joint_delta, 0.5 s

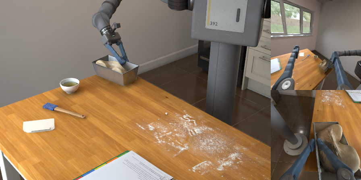R joints 80 124 -108 119 -60 66 -128, 242 -450 68, 36 66 -66, 93 -32 18, 4. L joints 77 35 -37 142 -130 65 22, 355 -53 500, 33 -94 -7, -94 -33 -4, 124. Camera 1916 288 899, -81 -33 -48, -37 93 -1

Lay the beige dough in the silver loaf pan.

R467497517445475635339496
